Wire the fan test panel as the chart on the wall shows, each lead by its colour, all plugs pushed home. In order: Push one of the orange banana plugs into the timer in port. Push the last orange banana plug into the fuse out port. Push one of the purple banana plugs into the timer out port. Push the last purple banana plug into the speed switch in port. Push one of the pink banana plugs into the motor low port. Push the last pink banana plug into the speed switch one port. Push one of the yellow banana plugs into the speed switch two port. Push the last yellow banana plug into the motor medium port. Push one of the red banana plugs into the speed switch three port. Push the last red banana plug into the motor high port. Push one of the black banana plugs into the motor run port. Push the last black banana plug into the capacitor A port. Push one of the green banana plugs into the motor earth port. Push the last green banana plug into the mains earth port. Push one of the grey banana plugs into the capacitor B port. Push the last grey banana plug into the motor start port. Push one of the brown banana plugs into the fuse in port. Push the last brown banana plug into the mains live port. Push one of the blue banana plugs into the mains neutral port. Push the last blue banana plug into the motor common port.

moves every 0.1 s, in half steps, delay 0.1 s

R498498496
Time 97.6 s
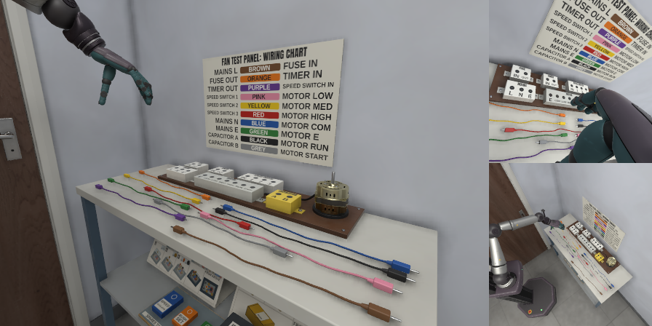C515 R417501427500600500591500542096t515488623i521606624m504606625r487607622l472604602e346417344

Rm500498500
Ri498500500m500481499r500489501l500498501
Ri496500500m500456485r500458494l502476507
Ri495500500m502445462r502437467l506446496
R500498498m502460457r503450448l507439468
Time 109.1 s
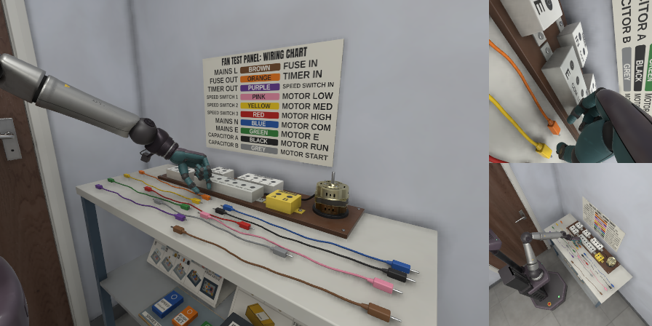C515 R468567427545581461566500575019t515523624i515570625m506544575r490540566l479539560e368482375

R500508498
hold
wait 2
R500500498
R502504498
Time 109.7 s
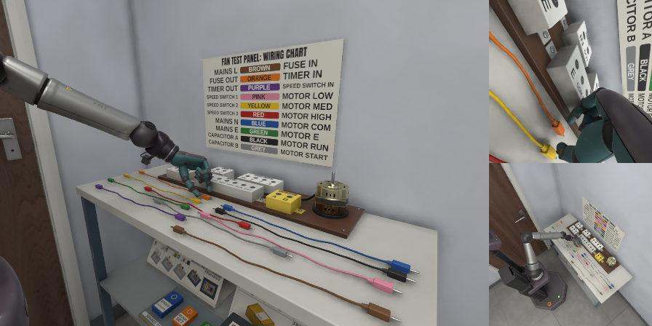C515 R468569427545581462566500575019t515523624i515570625m506544575r490540566l479539560e368482376

R504508500
R506510501
R500498498
R500498496
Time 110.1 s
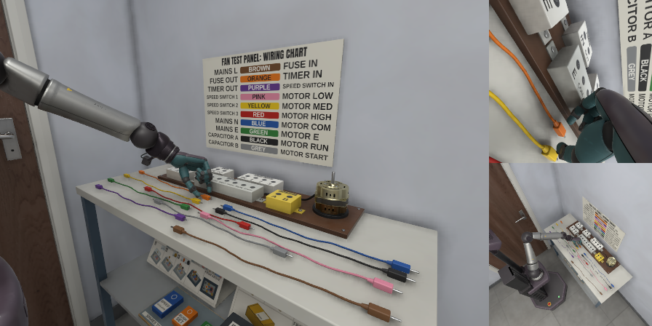C515 R468569427545581462565499576018t515523624i515569625m506543575r490540566l479539560e368483377

hold
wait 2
Ri499501501
R500500498t500505500i499498501
R500510498t500506500i500495500
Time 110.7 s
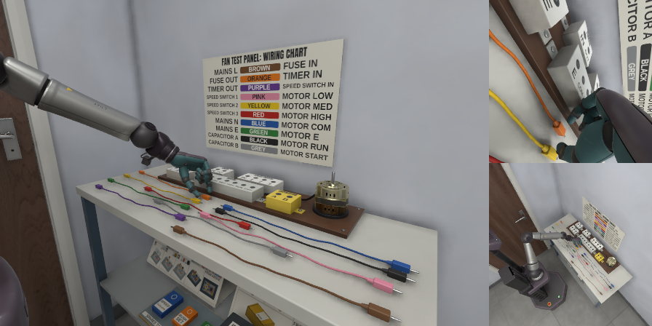C515 R468569427545581462566500575019t515523624i515571626m506543575r490540566l479539560e368483376

R500520498i500492499
R500522498t500505500i501492500
Rt500504500
R500506496t500504500i501494500
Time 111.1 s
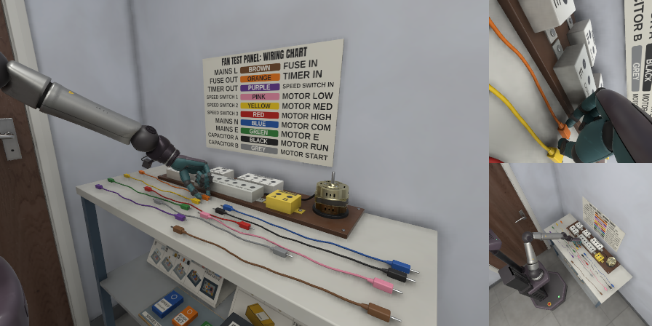C515 R468572427545581462566500575008t515530625i515562626m506543575r490540566l479539560e368484378

Rt500505500i501493500
Rt500505500i501493500
R500498498t500501500i500496499
R498492498t500505498i501492497m500500499r500500499l500500499
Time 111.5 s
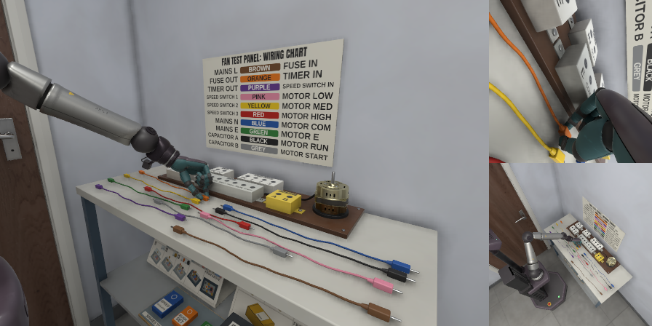C515 R468572427545581462566500575002t515534625i516558627m506543575r490540566l479539560e368484378

R496482500t501510496i502489495m500500497r500500497l501500497
R494466503t501509497i501493497
R492454505t501507498i501495498m500500497r500500497l501501497
R494460505m500500497r500500497l500500498
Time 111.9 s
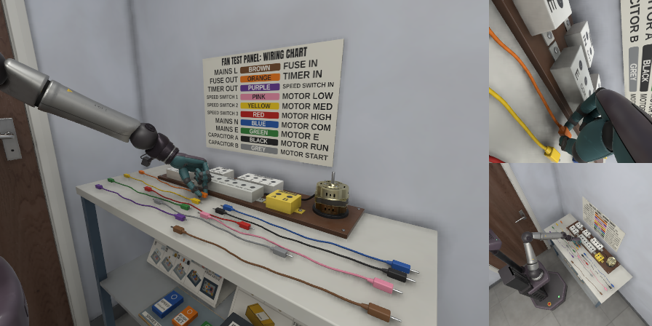C515 R468570427544581462566500575002t515534624i516557625m506544572r490540564l479539557e368483377

Rm500500497l500500498
Rm500500497r500501498l500501498
R500496498
hold
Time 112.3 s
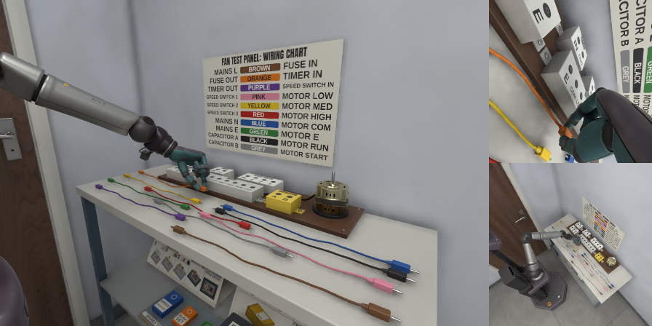C515 R467565428544581462566500575002t515534624i516557626m506544568r490541560l479540554e368481374

hold
hold
R508478501511500513500
R516456501522498526500t501510497i501491497m500500498r499501498l500500499
R526432502533498539500i501490497m500500497l500501498
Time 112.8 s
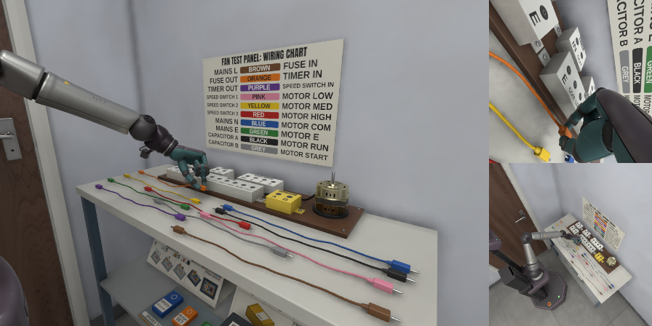C515 R467564429542583464566500575002t515534624i516557626m506544568r490541560l479541554e369480373

R532418505540498548500t502513496i502487496r500501498
R533412511544498552500t502515495i503485494m500501497r500501498l500501498
R533416517546498552500t502517494i503483493
R527432532546496552500t502520493i503481492r500501498
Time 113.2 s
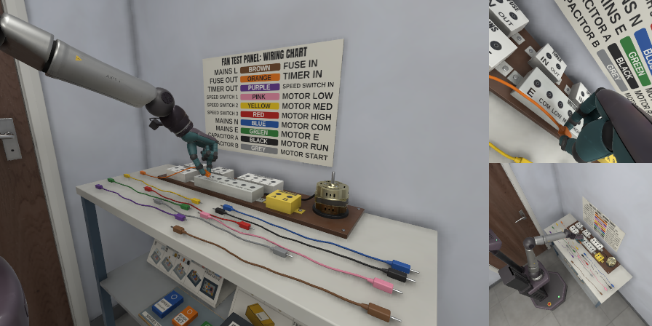C515 R471554430521596481565501576001t515534624i516556626m507544565r490542558l478542552e387469359

R524452550548496554500t503522492i503480491
R521472566548496554500t503523491i504479490
R520486576548496554500
R517494582548496554500i500478490
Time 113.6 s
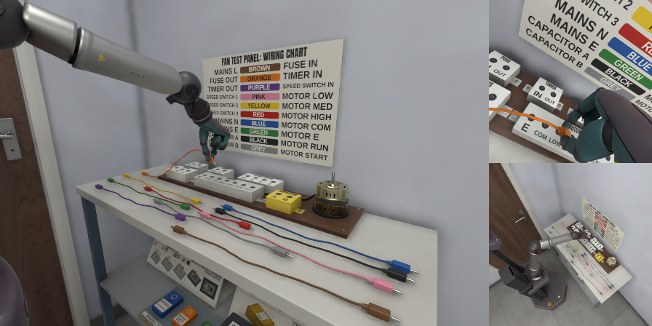C515 R474544439490599507563501577000t514535624i520556626m507545563r490543556l478542551e402469354

R517498584548498554500t506521491i502478490
R517500586547498556500
R517504586547498556500e598564532
R517514584546498554500t507521492
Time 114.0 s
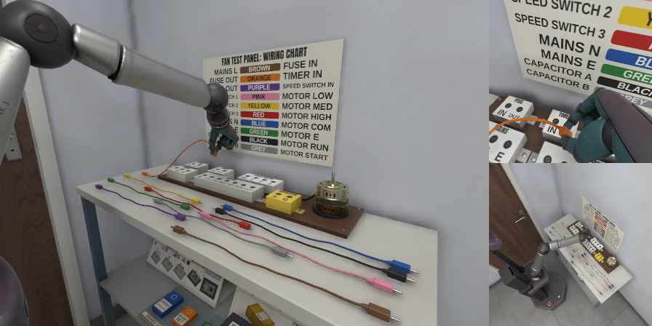C515 R475543454460586531562500579000t513536623i517557626m507545563r490543556l478542551e418476358

R514528577544498550500
R509546555533498539500
R505558533520500524500
R501558512
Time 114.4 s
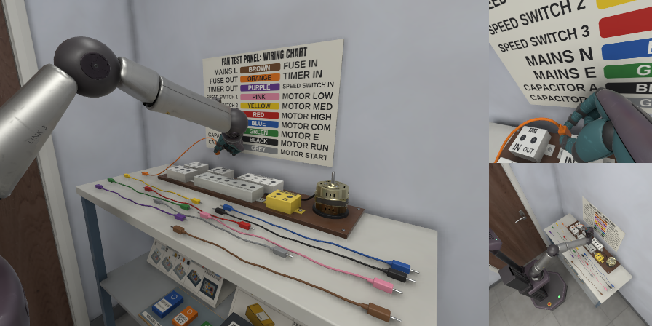C515 R477546469437560549560498580001t516535624i517556626m507545563r490543556l478542551e433487363

R498548504t503515495i501485494m500500499
R498530500t503509498i501490497
hold
Rt502510497
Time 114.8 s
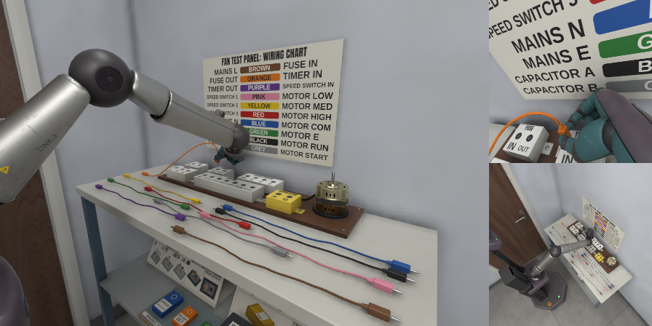C515 R477553470436557551561498579002t517534624i516557626m507545562r490543556l478542551e437492364

Rt501511497
hold
hold
hold
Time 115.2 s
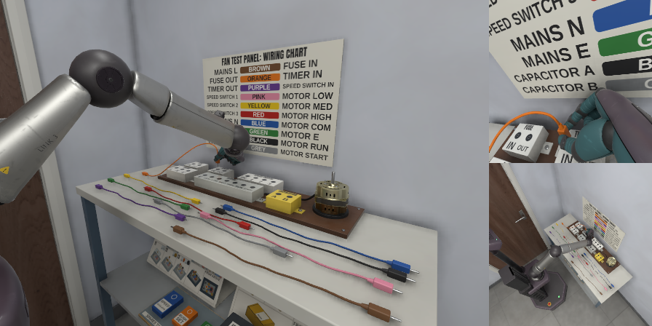C515 R477554470436557551561498579002t517534624i517557626m507545562r490543556l478542551e437492364

hold
hold
R498498500
hold
hold
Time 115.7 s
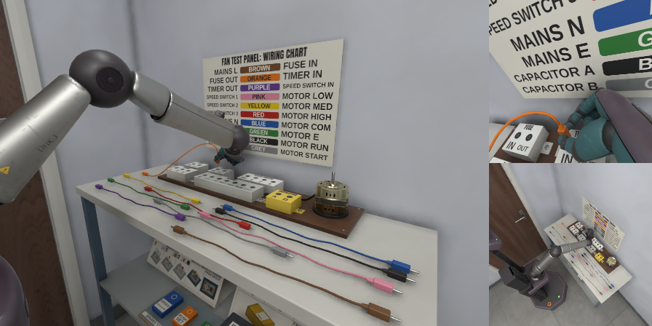C515 R477554470436557551561498579002t517534624i517557626m507545562r490543556l478542551e437492364

R498502498504500496500t500510497
R498508496506500495500
R498512496506500495500
R500514496
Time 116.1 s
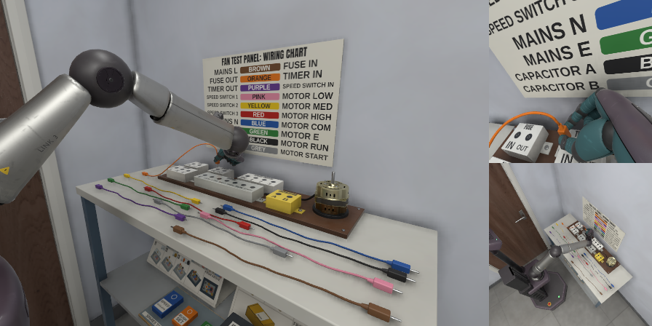C515 R477555470437557552561495579002t516535624i517557626m507545562r490543556l478542551e437492364

R500514498
R498514498
hold
hold
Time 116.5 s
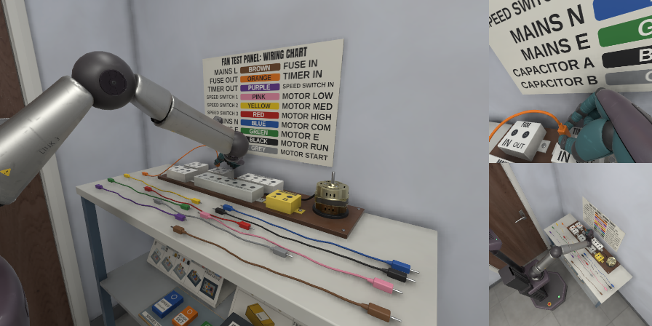C515 R477557470437557552560494579002t517535624i517557626m507545562r490543556l478542551e439493363

Rt500512496i501487495
Rt501515495i502485494
Rt501517494i503483493
Rt501519493i504481492
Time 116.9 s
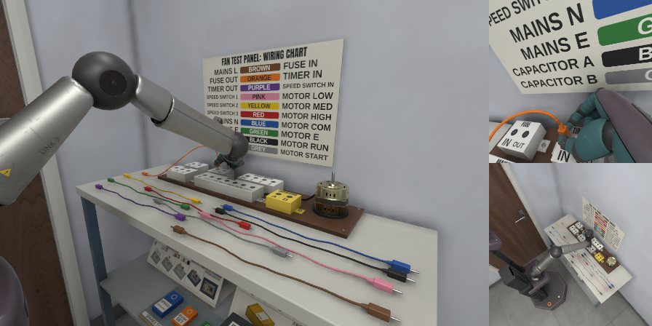C515 R477557470437557553561494579001t517535624i516557626m507545562r490543556l478542551e439493363

R498504498t502528488i505473486m500500501
R500506498t502529486i503471484
R500508500i501471484
hold
